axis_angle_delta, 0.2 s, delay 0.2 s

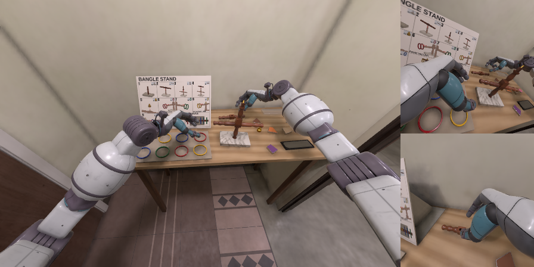R 969 -190 87, -12 63 -77, 98 18 -1, 24, tips 21 28 153, 23 89 154, 9 54 93. L 692 60 141, 15 -81 -57, -98 -18 0, 67, tips 22 -14 153, 30 -102 155, 6 -102 155. Base. Camera 230 6 554, 72 5 -70, 7 -100 0

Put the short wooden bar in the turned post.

right position: -0.2 1.4 -2.9; gripper: 2.4; thumb: 0.1 0.0 0.0; index: 0.0 0.1 0.0; middle: 0.0 0.0 0.0
left position: 0.0 0.0 0.0; thumb: 0.0 0.0 0.0; index: 0.0 0.0 0.0; middle: 0.0 0.0 0.0
base: 0.0 0.0 0.0
